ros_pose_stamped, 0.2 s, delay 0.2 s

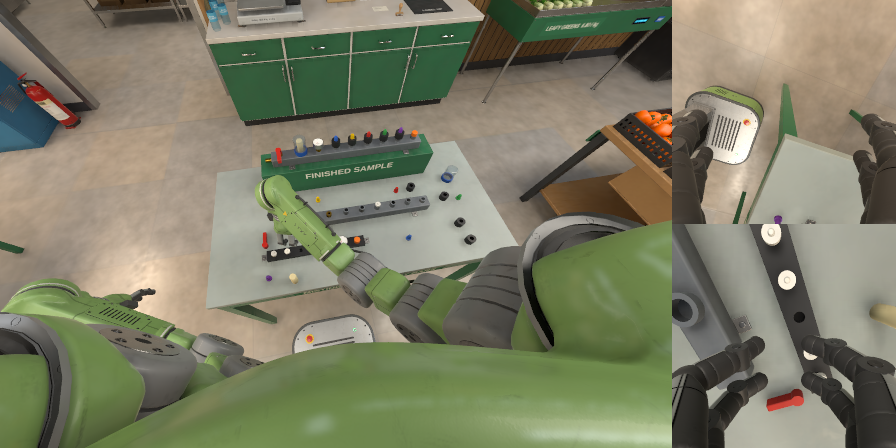R 457 81 924, 1 -1 -100, -95 32 -1, 31, tips 18 -24 146, 18 23 147, -18 23 147, -18 -23 147. L 248 492 968, 0 0 -100, 94 33 0, 126, tips 18 74 147, 18 -74 147, -18 -74 147, -18 74 147. Base. Head -10 62. Camera 96 -10 1642, 46 -9 -88, -18 -98 0
right_pose: {position: {x: 0.4573, y: 0.0812, z: 0.9238}, orientation: {x: 0.585, y: -0.811, z: 0.005, w: 0.000}}
right_gripper: {position: 0.0305}
right_thumb: {thumb_x: 0.0184, thumb_y: -0.0235, thumb_z: 0.1464}
right_index: {index_x: 0.0184, index_y: 0.0230, index_z: 0.1469}
right_middle: {middle_x: -0.0184, middle_y: 0.0234, middle_z: 0.1467}
right_ring: {ring_x: -0.0184, ring_y: -0.0234, ring_z: 0.1466}
left_pose: {position: {x: 0.2476, y: 0.4917, z: 0.9679}, orientation: {x: 0.577, y: 0.817, z: 0.000, w: 0.001}}
left_gripper: {position: 0.1261}
left_thumb: {thumb_x: 0.0184, thumb_y: 0.0740, thumb_z: 0.1466}
left_index: {index_x: 0.0184, index_y: -0.0741, index_z: 0.1465}
left_middle: {middle_x: -0.0184, middle_y: -0.0741, middle_z: 0.1465}
left_ring: {ring_x: -0.0184, ring_y: 0.0741, ring_z: 0.1465}
base: {forward: 0.0000, left: 0.0000, turn_left: 0.000}
head: {pan: -0.179, tilt: 1.079}

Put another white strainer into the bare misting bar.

right_pose: {position: {x: 0.4307, y: 0.1653, z: 0.9159}, orientation: {x: 0.747, y: -0.665, z: 0.000, w: -0.001}}
right_gripper: {position: 0.0307}
right_thumb: {thumb_x: 0.0184, thumb_y: -0.0236, thumb_z: 0.1464}
right_index: {index_x: 0.0184, index_y: 0.0231, index_z: 0.1469}
right_middle: {middle_x: -0.0184, middle_y: 0.0240, middle_z: 0.1466}
right_ring: {ring_x: -0.0184, ring_y: -0.0239, ring_z: 0.1465}
head: {pan: -0.181, tilt: 1.078}
